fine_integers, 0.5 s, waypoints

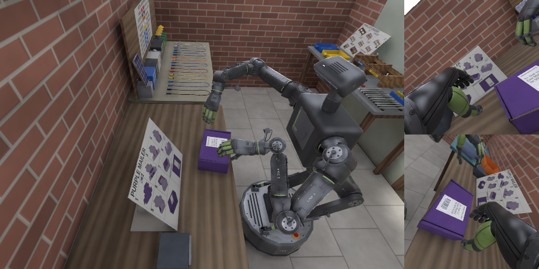R 511 -160 169, 8 0 -100, 29 96 3, 60, tips 15 9 125, 21 84 126, 4 84 126, -13 85 122, -27 87 109. L 463 117 186, 53 -9 -84, -83 12 -54, 61, tips 15 -9 124, 21 -85 126, 4 -84 126, -13 -84 121, -27 -87 109. Base. Camera 610 758 905, -4 -73 -68, -100 1 4
51082,-15997,16927,4507,30257,230,6013,1497,928,12462,2100,8434,12591,387,8448,12563,-1257,8482,12162,-2717,8663,10945,46349,11673,18645,-17682,20523,-6099,6053,1512,-878,12438,2139,-8454,12599,399,-8408,12557,-1274,-8447,12134,-2741,-8688,10893,0,0,0

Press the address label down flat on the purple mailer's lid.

49893,-23461,19669,4497,30294,187,6011,1508,887,12455,2098,8483,12583,391,8454,12559,-1250,8438,12149,-2720,8705,10938,46337,11666,18635,-17686,20518,-6101,6017,1520,-887,12441,2133,-8409,12590,388,-8386,12555,-1269,-8448,12121,-2806,-8630,10945,7,-7,-3
